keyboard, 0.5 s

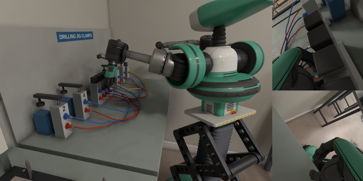R 226 314 1223, -25 95 -18, 97 26 2, 25, tips 15 27 124, 24 66 126, 7 67 125, -10 40 66, -21 39 60. L -190 350 1022, -9 97 20, 11 -19 97, 25, tips 14 -26 124, 23 -67 126, 6 -66 125, -10 -41 62, -21 -38 57. Base. Camera 1310, 0 35 94, 100 0 0

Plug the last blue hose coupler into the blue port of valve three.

L> d26 r32 s6 x1 index 0 1 0 ring 0 0 3 little 0 -1 1
